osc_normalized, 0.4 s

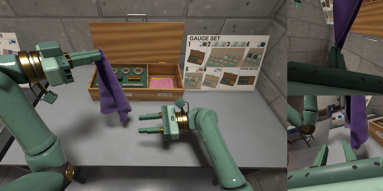R 361 5 165, 0 99 -15, 100 -1 -2, 40. L 442 128 392, 56 -81 -17, 83 56 1, 2. Base. Head 0 50. Camera 126 0 603, 64 0 -77, 0 -100 0

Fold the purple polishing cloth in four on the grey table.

[0.000, 0.000, 0.000, 0.000, 0.000, 0.000, 0.28, 0.000, 0.000, 0.000, 0.000, 0.000, 0.000, 1.00, 0.000, 0.000, 0.000, 0.000, 0.000]
